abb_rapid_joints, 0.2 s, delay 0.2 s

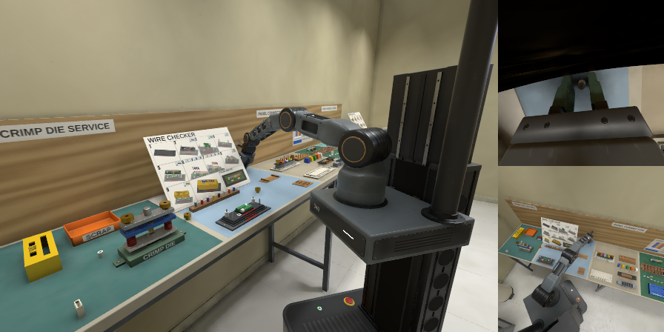R joints 69 70 46 10 39 -22, 327 -652 22, 26 -36 -90, -81 -59 0, 26. Torso joints 467. Base. Camera 539 588 366, -19 -95 -26, -98 21 -3
MoveAbsJ [69.5,69.9,45.9,10.5,39.4,-22.1], vmax, fine, tool0;
g_MoveTo 26.0;
Set_torso [467.4];
Set_base [0.0,0.0,0.0];

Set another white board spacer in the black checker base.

MoveAbsJ [69.5,70.4,45.5,10.6,39.4,-22.3], vmax, fine, tool0;
g_MoveTo 21.0;
